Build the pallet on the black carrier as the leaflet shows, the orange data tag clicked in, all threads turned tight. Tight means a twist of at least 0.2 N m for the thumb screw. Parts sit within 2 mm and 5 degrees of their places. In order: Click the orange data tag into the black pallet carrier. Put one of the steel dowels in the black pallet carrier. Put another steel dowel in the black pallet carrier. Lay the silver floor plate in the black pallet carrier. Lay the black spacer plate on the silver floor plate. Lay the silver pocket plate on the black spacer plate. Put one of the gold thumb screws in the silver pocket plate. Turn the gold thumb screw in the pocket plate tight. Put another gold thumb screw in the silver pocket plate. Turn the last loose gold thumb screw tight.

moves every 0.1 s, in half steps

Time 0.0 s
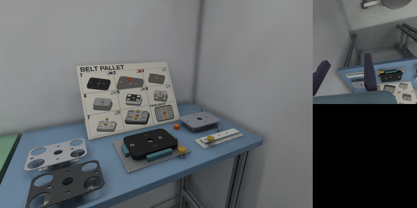C521 R576530291500600501410501456072e514443251

R500500500500500500461
R488502511500496500500
R471504527500488500500
R448506547500480500500
R429508565500474500500
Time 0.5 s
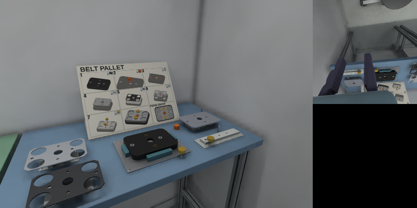C521 R569531296500600501415501448038e512443252

R418510577500470500500
R412514582500466500500
R412514582500466500500
R410514583500466500500
R412516582500468500500
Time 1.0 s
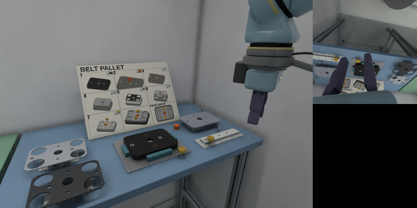C521 R543535321501600500438500422033e507444259

R410518583501466501500
R412520582501466501500
R412520582500468500500
R410522583500468500500
R410524583500466500500
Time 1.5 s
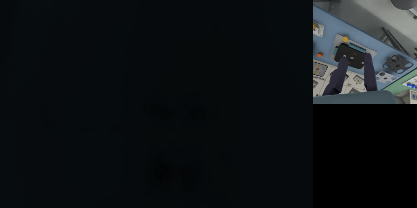C521 R519540345501600500466500406033e502450273

R412524582501466501500
R414526579501468501500
R414530579500468500500
R413536580500468500500
R416540580501468501500
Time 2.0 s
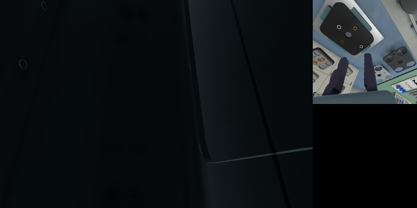C521 R494549367500600500497500400033e495462292

R417544579501468501500
R424554571500470500500
R436562561500476500500
R456560544501482501500
R477552525501490501500
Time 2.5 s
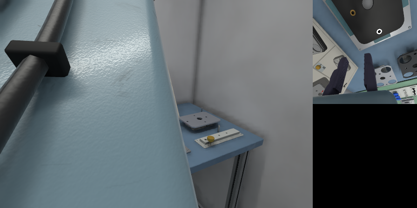C521 R477564383500600500520500402033e488480309

R493530507
R499512501
hold
hold
hold
B500496500
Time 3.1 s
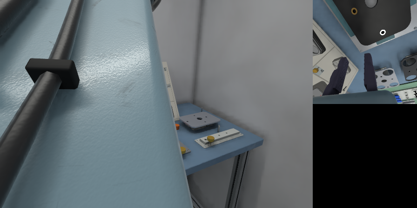C521 R477567384500600500520500402033e487483310

B500487500
B500474500
B500462500
R501502501 B500451500
B500444500
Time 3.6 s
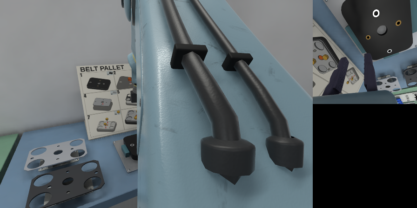C521 R491567391500600500520500402033e502483318

B500441500
B500441500
B500443500
B499449499
B499458499
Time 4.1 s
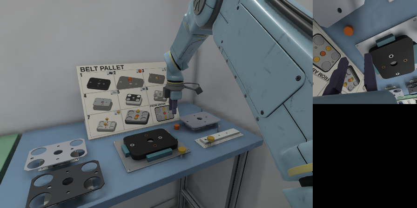C521 R520567406500600500520500402033e530483332

B501469500
B501481501
hold
hold
hold
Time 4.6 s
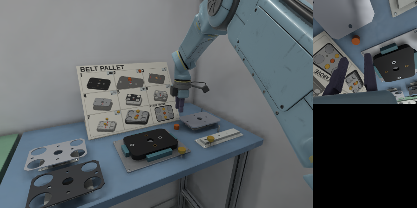C521 R527567410500600500520500402033e538483336

hold
hold
hold
R496516507
R495532514
R495548514
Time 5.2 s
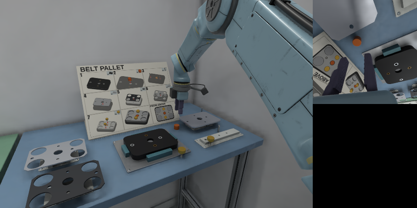C521 R527570411500600500520500402033e537486338

R496554510
R498548506
R499534501
R500516500
hold
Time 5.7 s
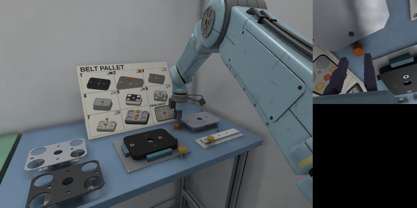C521 R526581412500600500520500402033e537492342

hold
hold
R499512499
R499526499
R500532497
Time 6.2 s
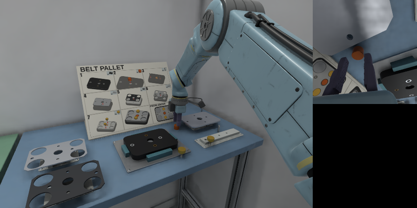C521 R526584413500600500520500402033e537493342

R500526500500500500494
R500514503
R499506504
hold
R499500501
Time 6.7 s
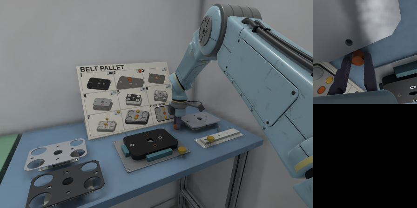C521 R526587413500600500520500402027e537496343

R499500501500500500473
R500500500
hold
hold
hold
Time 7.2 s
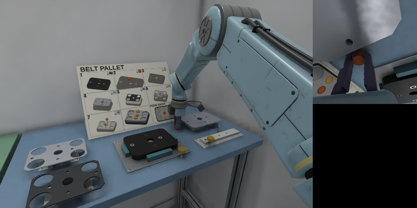C521 R526587413500600500520500402022e537496343

hold
R495476493
R486454482
R465446455
R442456430
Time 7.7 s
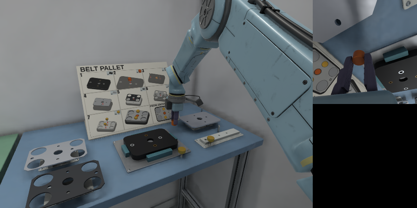C521 R520578406500600500520500402022e535488339

R426466411
R426480405
R428494410
R434502418
R449508437
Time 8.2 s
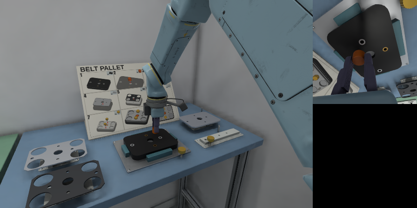C521 R501575382500600500520500402022e525472325

R468510458
R485508481
hold
hold
hold
R500510500
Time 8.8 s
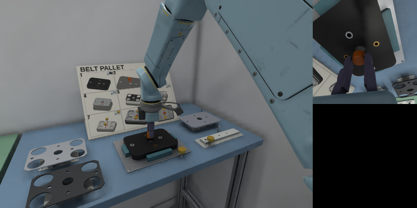C521 R498577378500600500520500402022e522471323

R499518499
R499520499
R500516500
R500514500
R500514500
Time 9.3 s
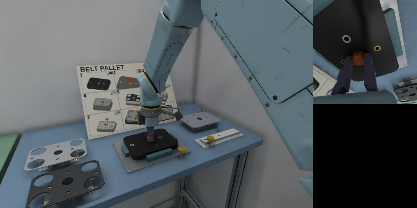C521 R498581378500600500520500402022e521473325

R500516500
R500518500
R500520500
R500516500
R500510500
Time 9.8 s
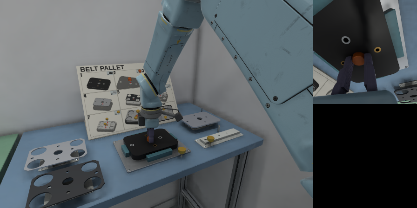C521 R498582378499600501520501402022e521474326

R500504500
R500500500
hold
hold
R500500497499500499511
R501500496
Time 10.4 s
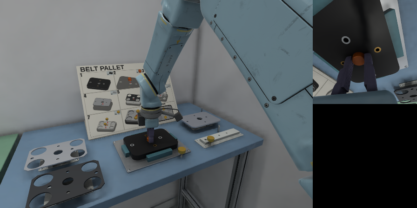C521 R498582378500600500520500402025e521474325

hold
R501500499
hold
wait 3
R504482501500502500486
R512462505500504500500
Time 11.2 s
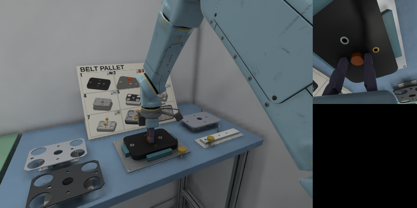C521 R498581378500600500519500402032e522473325

R536456516501516501500
R564464530500528500500e525484493
R589474541500538500500
R601482546500544500500
R608488547500546500500
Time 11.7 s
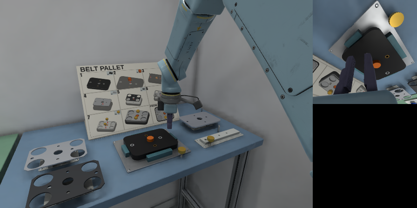C521 R517571386500600500491500400020e530469324

R608494547500546500500
R606498549500546500500
R608504550499548499500
R609510548500548500500
R606514546500546500500
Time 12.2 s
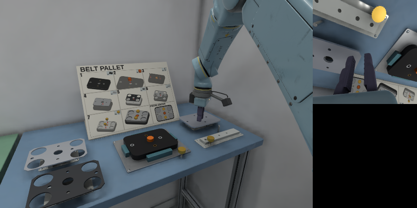C521 R547571399500600500448500415020e542476331

R598518544500542500500
R585526540500538500500
R560530526500526500500
R532528515500514500500
R513518506
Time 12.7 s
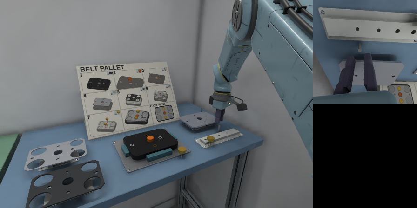C521 R567578408499600500425499433020e551487339

hold
R500500500501500499500
hold
hold
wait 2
R497498500
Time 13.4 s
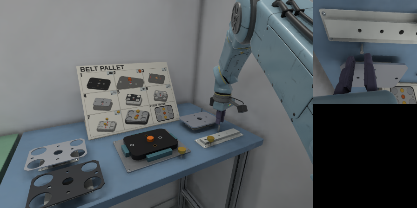C521 R567579408500600500425500434020e551488339

hold
R499500499
hold
hold
R501508499
R503516497
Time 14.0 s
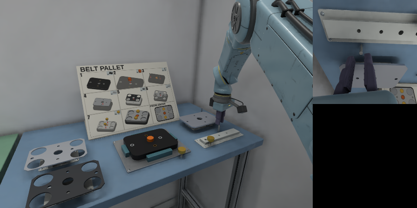C521 R567580408500600500425500434020e551487339

R503520497
R501522499
R500522500
R500522500500500500493
R501514501
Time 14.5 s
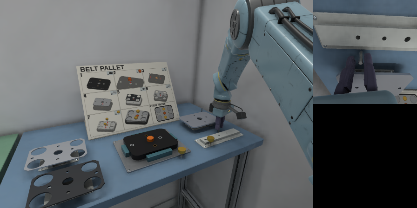C521 R568586407500600500425500434016e551490341

R504504504
hold
hold
R500500500500500500488
hold
